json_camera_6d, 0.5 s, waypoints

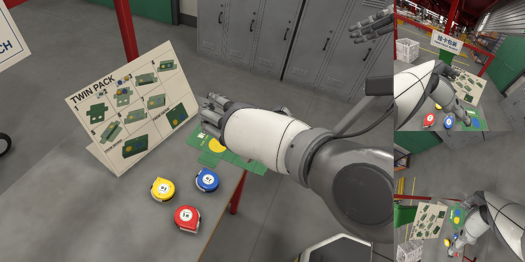R 417 -268 655, -93 35 10, 11 -1 99, 104, tips 9 -10 133, 25 112 135, 6 113 135, -11 113 131. L 83 -37 428, 13 -27 95, 98 16 -9, 104, tips 9 10 133, 25 -112 135, 6 -113 135, -11 -113 131. Base. Camera 1618, 0 -66 -75
{"right": {"position": [0.417, -0.268, 0.655], "rotation": [-0.352, -0.935, 0.032, 0.109, -0.007, 0.994], "gripper": 0.104, "thumb": [0.009, -0.010, 0.133], "index": [0.025, 0.112, 0.135], "middle": [0.006, 0.113, 0.135], "ring": [-0.011, 0.113, 0.131]}, "left": {"position": [0.083, -0.037, 0.428], "rotation": [0.126, -0.949, -0.288, 0.983, 0.158, -0.090], "gripper": 0.104, "thumb": [0.009, 0.010, 0.133], "index": [0.025, -0.112, 0.135], "middle": [0.006, -0.113, 0.135], "ring": [-0.011, -0.113, 0.131]}, "base": [0.000, 0.000, 0.000]}

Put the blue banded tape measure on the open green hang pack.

{"right": {"position": [0.372, -0.283, 0.597], "rotation": [-0.148, -0.264, 0.953, -0.018, 0.964, 0.264], "gripper": 0.104, "thumb": [0.009, -0.010, 0.133], "index": [0.025, 0.112, 0.135], "middle": [0.007, 0.113, 0.135], "ring": [-0.011, 0.113, 0.131]}, "left": {"position": [0.084, -0.037, 0.428], "rotation": [0.126, -0.949, -0.289, 0.984, 0.157, -0.089], "gripper": 0.104, "thumb": [0.009, 0.010, 0.133], "index": [0.025, -0.112, 0.135], "middle": [0.006, -0.113, 0.135], "ring": [-0.011, -0.113, 0.131]}, "base": [-0.001, -0.001, 0.000]}
